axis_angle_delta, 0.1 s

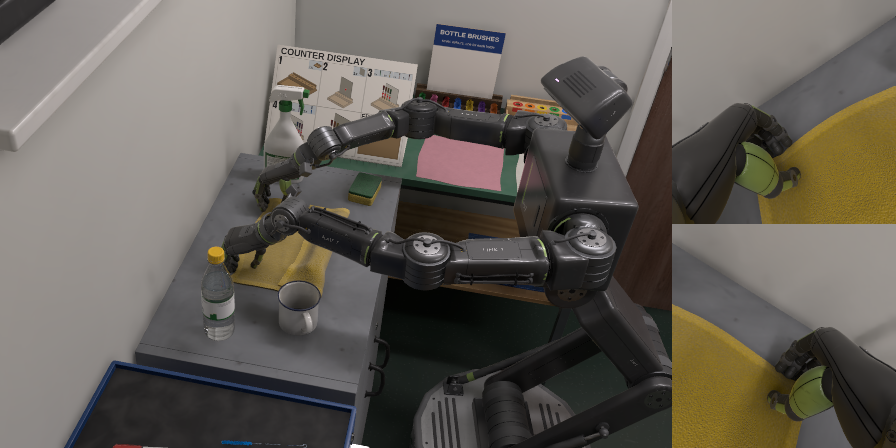R 691 -139 17, 8 12 -99, 98 -18 6, 24, tips 15 25 124, 21 65 125, 4 64 126, -13 65 122, -28 67 109. L 733 67 17, 3 -14 -99, -98 18 -5, 26, tips 15 -24 124, 21 -67 125, 4 -65 125, -13 -64 122, -28 -66 109. Camera 558 1366 1171, -2 -78 -62, -100 -3 6

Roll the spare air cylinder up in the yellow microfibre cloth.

right position: -0.3 -0.1 -0.3; rotation: -0.79 -0.20 -0.59 0.2; gripper: 1.6; thumb: 0.0 0.4 0.0; index: 0.0 -0.5 0.0; middle: 0.0 -0.5 0.0; ring: 0.0 -0.6 0.0; little: 0.0 -0.5 0.0
left position: -0.2 0.0 -0.4; rotation: 0.24 -0.91 0.33 0.1; gripper: 2.4; thumb: 0.0 0.2 0.0; index: 0.0 0.4 0.0; middle: 0.0 0.5 0.0; ring: 0.0 0.6 0.0; little: 0.0 0.5 0.0
